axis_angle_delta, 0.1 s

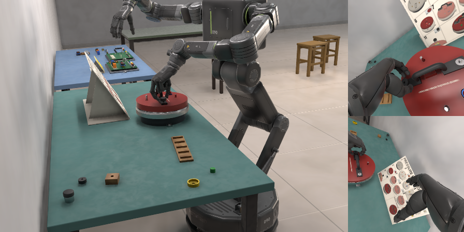R 394 -347 358, 0 0 -100, 94 34 0, 96, tips 15 -12 123, 21 106 124, 4 106 125, -13 107 122, -28 104 102. L 455 24 126, 0 0 -100, -97 22 0, 28, tips 16 -25 125, 24 -68 125, 6 -68 125, -10 -41 60, -22 -40 55. Base. Camera 1365 1342 609, -56 -76 -34, -79 61 -5

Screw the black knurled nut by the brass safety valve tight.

right position: 0.0 0.0 0.0; rotation: -0.61 -0.80 -0.01 0.1; thumb: 0.0 0.0 0.0; index: 0.0 0.0 0.0; middle: 0.0 0.0 0.0; ring: 0.0 0.0 0.0; little: 0.0 0.0 0.0
left position: 1.2 0.0 -0.1; rotation: 0.78 -0.15 0.61 0.4; gripper: 2.9; thumb: 0.0 0.0 0.0; index: 0.0 0.0 0.0; middle: 0.0 0.0 0.0; ring: 0.0 0.0 0.4; little: 0.1 0.1 0.3
base: 0.0 0.0 0.0
